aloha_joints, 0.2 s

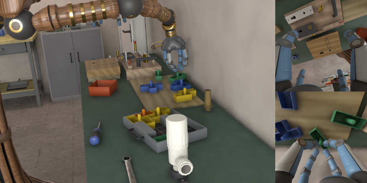R joints 34 97 -108 70 95 -71 14, 871 -292 84, 12 -6 -99, 93 36 9, 26, tips 0 -23 178, 23 0 179, 0 23 179, -23 0 179. L joints 36 105 -83 86 104 -98 141, 747 171 325, 0 0 -100, 0 -100 0, 195, tips 0 110 179, 110 0 179, 0 -110 179, -110 0 179. Torso joints 309. Base. Camera -315 -1627 551, 53 78 -31, 81 -58 -8
[0.634, 1.833, -1.453, 1.492, 1.821, -1.704, 2.462, 1.00, 0.000, 0.110, 0.179, 0.110, 0.000, 0.179, 0.000, -0.110, 0.179, -0.110, 0.000, 0.179, 0.599, 1.685, -1.888, 1.225, 1.663, -1.242, 0.250, 0.13, 0.000, -0.023, 0.178, 0.023, 0.000, 0.179, 0.000, 0.023, 0.179, -0.023, 0.000, 0.179, 0.309, 0.000, 0.000, 0.000]

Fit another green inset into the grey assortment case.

[0.633, 1.834, -1.452, 1.490, 1.823, -1.705, 2.461, 1.00, 0.000, 0.110, 0.179, 0.110, 0.000, 0.179, 0.000, -0.110, 0.179, -0.110, 0.000, 0.179, 0.593, 1.676, -1.911, 1.217, 1.665, -1.220, 0.249, 0.09, 0.000, -0.019, 0.178, 0.018, 0.000, 0.179, 0.000, 0.018, 0.179, -0.018, 0.000, 0.179, 0.307, 0.000, 0.000, 0.000]
